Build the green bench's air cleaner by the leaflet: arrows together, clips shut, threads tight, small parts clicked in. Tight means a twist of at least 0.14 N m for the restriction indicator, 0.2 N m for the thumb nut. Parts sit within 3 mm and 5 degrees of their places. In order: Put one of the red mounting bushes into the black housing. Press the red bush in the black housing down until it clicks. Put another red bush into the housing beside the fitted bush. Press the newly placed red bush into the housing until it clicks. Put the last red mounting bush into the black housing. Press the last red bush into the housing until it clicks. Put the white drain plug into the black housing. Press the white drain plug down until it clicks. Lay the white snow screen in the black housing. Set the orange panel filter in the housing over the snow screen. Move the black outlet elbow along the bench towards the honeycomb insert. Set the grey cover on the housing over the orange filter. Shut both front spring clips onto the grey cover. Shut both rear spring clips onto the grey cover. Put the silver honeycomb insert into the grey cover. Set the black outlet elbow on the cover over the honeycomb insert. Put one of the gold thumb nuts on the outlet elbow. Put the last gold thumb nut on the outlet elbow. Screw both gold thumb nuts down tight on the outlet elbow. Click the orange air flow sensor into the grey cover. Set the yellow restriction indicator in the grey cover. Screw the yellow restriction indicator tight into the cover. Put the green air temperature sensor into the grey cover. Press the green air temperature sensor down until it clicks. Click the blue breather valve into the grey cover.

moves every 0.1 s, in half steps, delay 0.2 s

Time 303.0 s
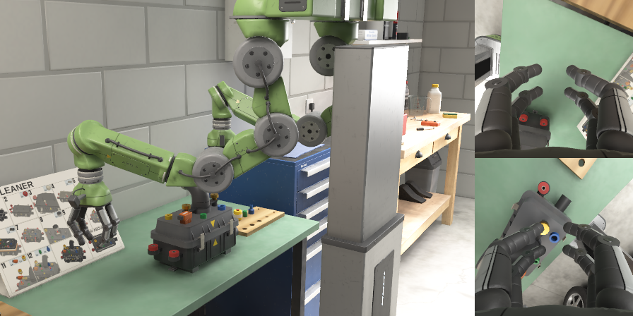C513 R485610676499600499600501507026t519479647i518521647m482521646r482480647e554567646 L408622564500600500404500529032t518524646i518476647m482476647r482524647e484576561

R526560624503472500500
R526568619503474500500
R528580612503476500500
R527586603503480500500
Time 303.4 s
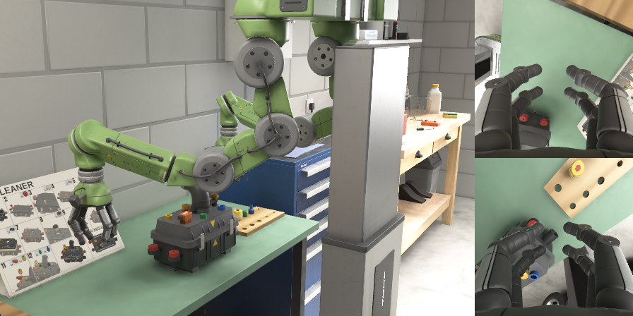C513 R490621701500600499596501527026t519479647i518521647m482521646r482480647e550569653 L408622564500600500404500529032t518524646i518476647m482476647r482524647e484576561

R526588588503482500500
R524584572504486501500
R520568548504490501500
R514546528501494501500
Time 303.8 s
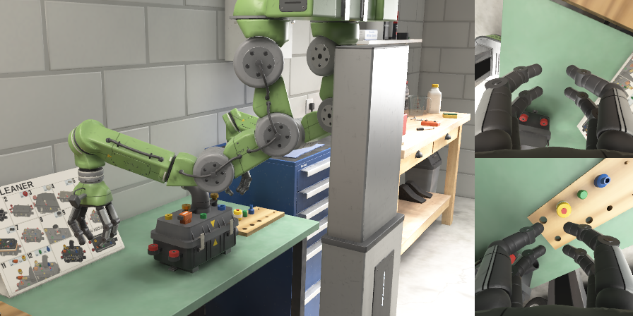C513 R495639721500600499591500540026t519479647i518521647m482521646r482480647e546573663 L408622564500600500404500529032t518524646i518476647m482476647r482524647e484576561

R509522514
R504508504
R503500500503500500500
hold
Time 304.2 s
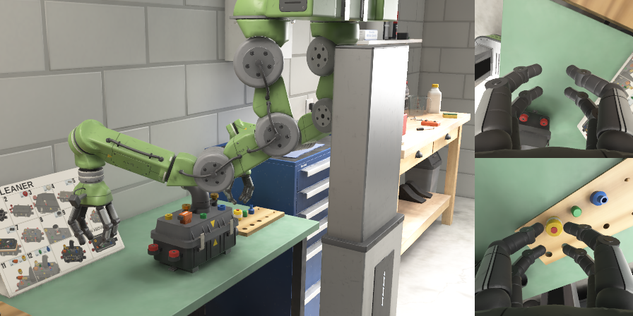C513 R497647727500600499590501544026t519479647i518521647m482521646r482480647e545576667 L408622564500600500404500529032t518524646i518476647m482476647r482524647e484576561

R501502499
R501520499
R503538497
R503548497
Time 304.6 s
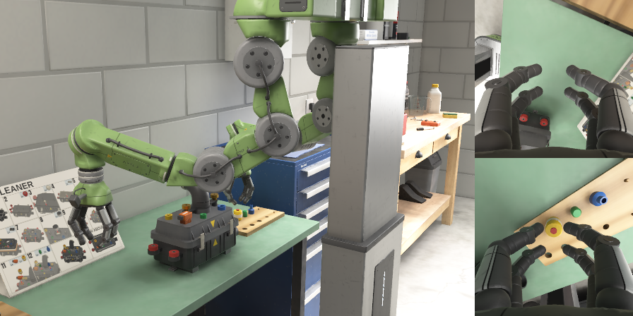C513 R497648727500600500590500544026t519479647i518521647m482521646r482480647e545576667 L408622564500600500404500529032t518524646i518476647m482476647r482524647e484576561

R501546499
R501534499
R501518499
R501506499
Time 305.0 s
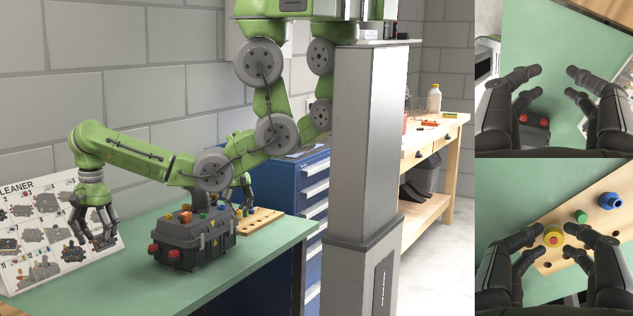C513 R497657727500600500590500544026t519479647i518521647m482521646r482480647e544578668 L408622564500600500404500529032t518524646i518476647m482476647r482524647e484576561

hold
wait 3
R503500500t500506500i500494500m500496500r500505500
R503502500
R501502499t500506500i500494500m500496500r500505500
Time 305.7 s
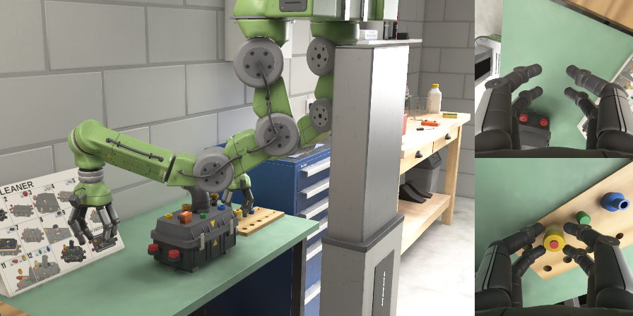C513 R497659727500600500590500544026t519479647i518521647m482521646r482480647e544579668 L408622564500600500404500529032t518524646i518476647m482476647r482524647e484576561

Rt500506500i500494500m500496500r500505500
Rt500506500i500494500m500496500r500505500
Rt500506500i500494500m500496501r500505500
Rt500502499i500497499m500499500r500502499
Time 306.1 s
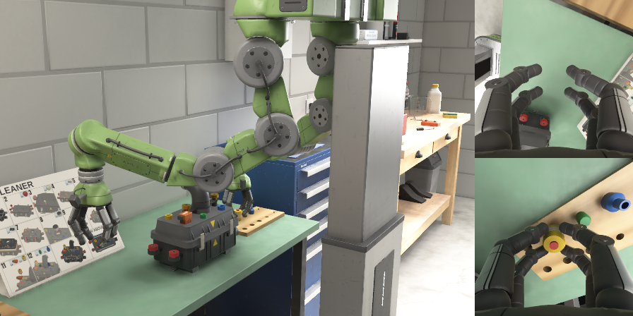C513 R497660727500600500590500544012t519487647i518514647m482516646r482485647e544579668 L408622564500600500404500529032t518524646i518476647m482476647r482524647e484576561

Rt500513493i500481490m500482492r500519491
Rt500524485i500466478m500466479r500534479
Rt500530480i500459469m500457470r500543469
R503488500t499520487i500468479m500466479r500535477
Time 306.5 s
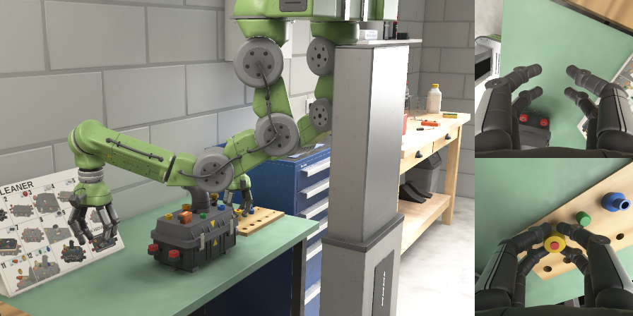C513 R497659727500600500590500544002t519492646i518510646m482514647r482487646e544579668 L408622564500600500404500529032t518524646i518476647m482476647r482524647e484576561

R501470499t499515491i500473484m500472484r500532482
R486458500500496500500
R458458503500490500500i500472483
R426456498500482500500
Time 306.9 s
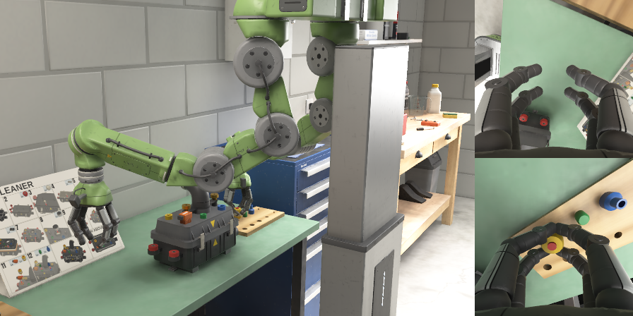C513 R497657727500600500590500544000t520497643i518507644m482509644r482488646e544578667 L408622564500600500404500529032t518524646i518476647m482476647r482524647e484576561

R404452484500472500500t498515491
R392448467500464500500
R392448450500458500500
R398450436500454500500
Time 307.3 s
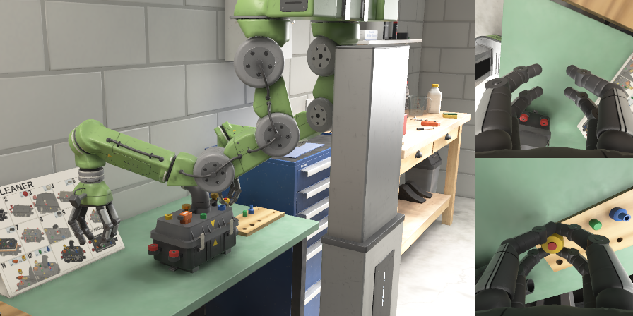C513 R484648726500600500584500555000t521497643i518507644m482509644r482488646e537574671 L409622564500600500404500529032t518524646i518476647m482476647r482524647e484576561

R405452428499452501500
R410452420499448501500t498517489i500469480m500470481r500535478
R416454414499446501500t498515491i500472483m500474484r500531481
R423456407500446500500t498516490i500471481m500472483r500533480
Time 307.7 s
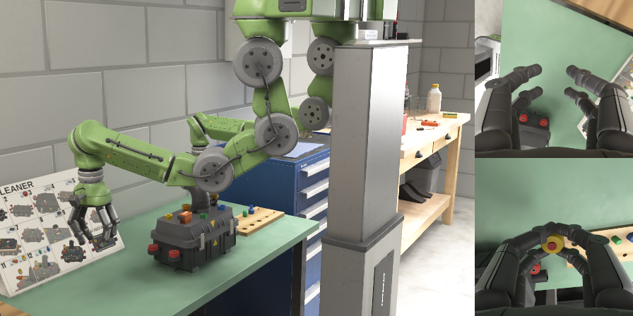C513 R462638714501600500562499578000t521497643i518507644m482509644r482488646e525567669 L408622564500600500404500529032t518524646i518476647m482476647r482524647e484576561

R430458400499446501500t498515491i500472483m500474484r500531481e460466466
R443460393499446501500 Le496502501
R454464387499446501500
R468466381499448501500t498516490i500470481m500472483r500533480
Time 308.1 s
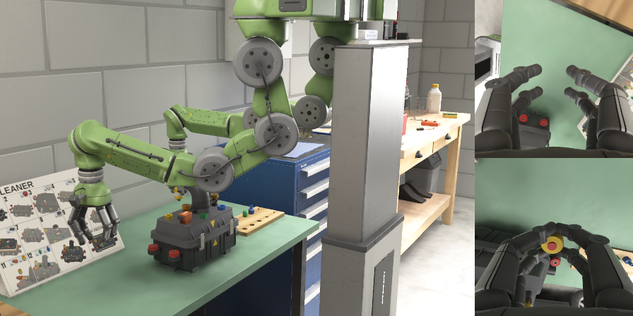C513 R445629694501600500527499596000t521497643i518507644m482509644r482488646e515561663 L408622564500600500404500529032t518524646i518476647m482476647r482524647e484576561

R482468376500450500500t498515491i500472483m500474484r500532481
R501474374500454500500t498516490i500470481m500472483r500533480
R515478374499456501500t498519488i500467478m500469479r500537476
R528482384497462500500t498521485i500464473m500465475r500540472
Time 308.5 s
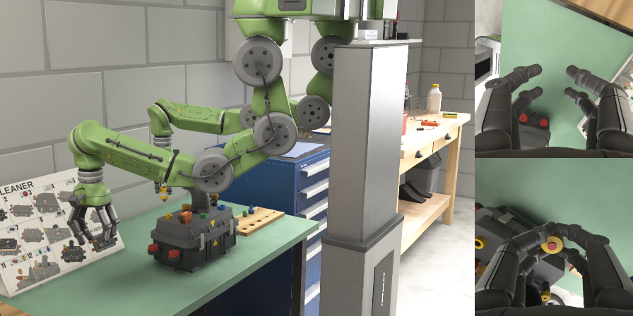C513 R437622670500600501489499599000t521497643i518507644m482509644r482488646e513558653 L408622564500600500404500529032t518524646i518476647m482476647r482524647e484577561

R536488398499470499500t498523484i500462471m500464473r500542470
R536492421499480499500i500462472
R531496443499486499500
R520498469
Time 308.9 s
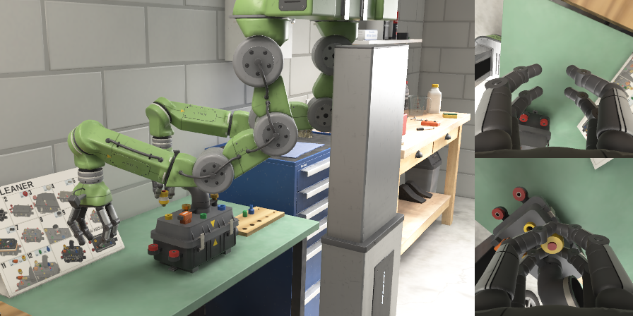C513 R441618645500600501462499593000t521498643i518507644m482509644r482488646e519559643 L408622564500600500404500529032t518524646i518476647m482476647r482524647e484577561

R510500487t498517489i500468479m500470480r500536477
R504498499499500501500t498514492i500472484m500474485r500531482
hold
R503498503i500472483
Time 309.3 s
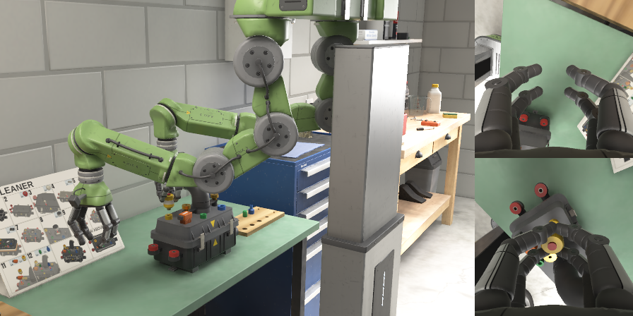C513 R445618637500600501457499590000t521498643i518507644m482509644r482488646e522560640 L408622564500600500404500529032t518524646i518476647m482476647r482524647e484577561

R503500503499500499500
R501506504499500496500
R501510504497500494500
R499510504496500496500
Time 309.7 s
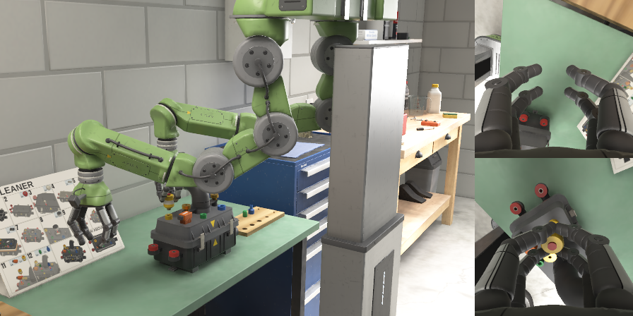C513 R445618637500600500456500590000t521497643i518507645m482509645r482488646e523560640 L408622564500600500404500529032t518524646i518476647m482476647r482524647e484577561

R500510503
R501510501
R504510501500500500500
R504510501
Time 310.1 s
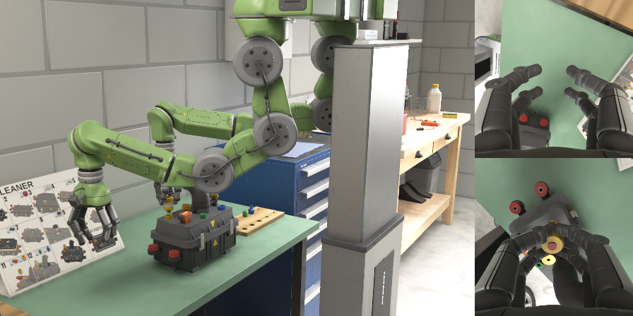C513 R445620638503600498456503590000t521497643i518507645m482509645r482488646e520560641 L408622564500600500404500529032t518524646i518476647m482476647r482524647e484577561

R503510500
R503510500
R503508500
Rt498516490i500470481m500473483r500533480
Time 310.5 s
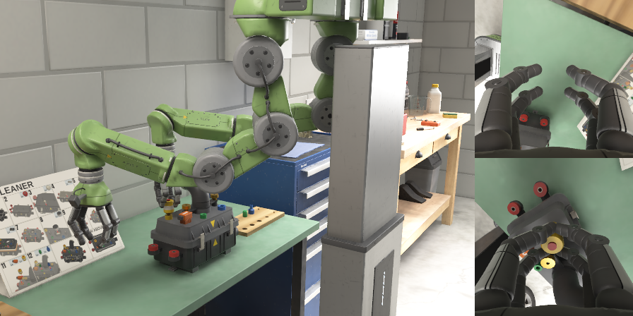C513 R445623638503600498456503590000t521497643i518507645m482509645r482488646e520561641 L408622564500600500404500529032t518524646i518476647m482476647r482524647e484577561

Rt498519488i500467478m500469479r500537476
Rt498522485i500464473m500465475r500540472
Rt498523484i500462471m500464473r500542470
R503502500501508501500t498520487i500465476m500467477r500539474
R504500499504524504500t499509495i500479489m500480489r500525487
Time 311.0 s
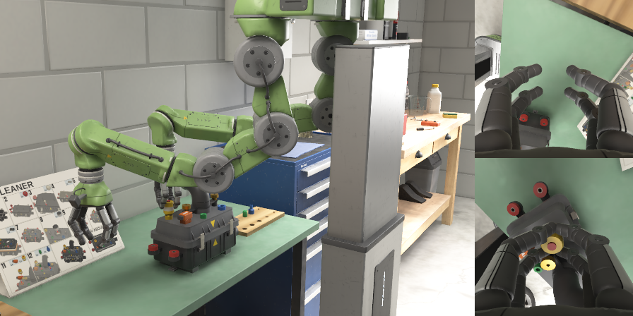C513 R445623638503600498456503590000t521498643i518507644m482508644r482488646e520561641 L408622564500600500404500529032t518524646i518476647m482476647r482524647e484577561

R506500497506550506500t499495502i500498499m500497499r500507498
R504500499503582503500t499490504i500505502m500504502r500499501
R504500499501606501500t498490504i500505502m500504502
R503500500500616500500t498491503i500505502
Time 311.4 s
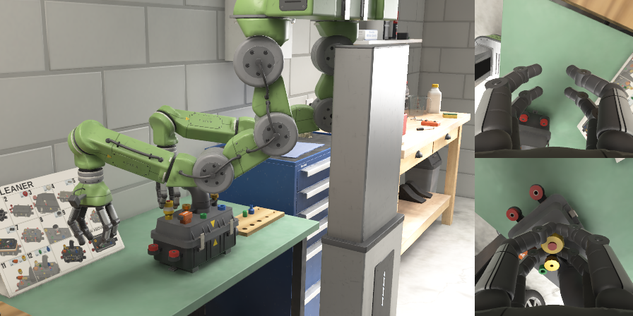C513 R445623638500600500473500596000t521497643i518508645m482509645r482488646e522563640 L408622564500600500404500529032t518524646i518476647m482476647r482524647e484577561

R503500500500616500500t498494501i500504501m500502501
R501502501500616500500t498497501i500503501
R501500501501614501500t499501500
R501500501501614501500e500508500
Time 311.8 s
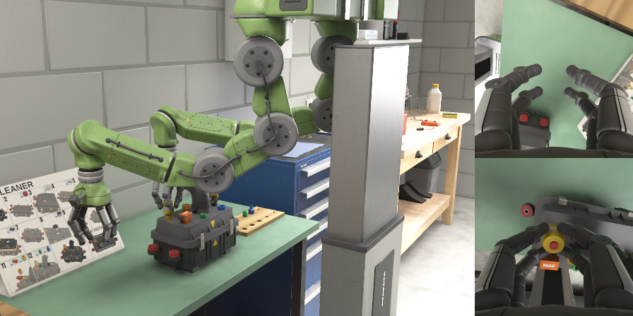C513 R445623637500600500549500587011t519486647i518513647m482513647r482487646e522566640 L408622564500600500404500529032t518524646i518476647m482476647r482524647e484577561

R501498501500614500500t501503499m500499500
R501498501500614500500
R504500501500614500500i500499500m500498500
R503500500501614501500
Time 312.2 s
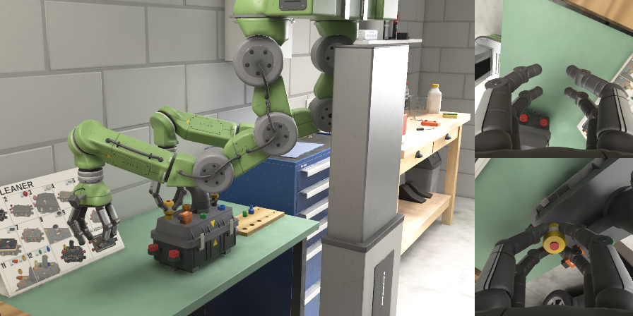C513 R445623637500600500597500524012t518486647i518514647m482514647r482487647e522568640 L408622564500600500404500529032t518524646i518476647m482476647r482524647e484577561

R503498500501614501500m500497499
R503498500499614501500i500499499
R503498500499614501500i500499499m500497499
R501498501500614500500i500499499m500497499
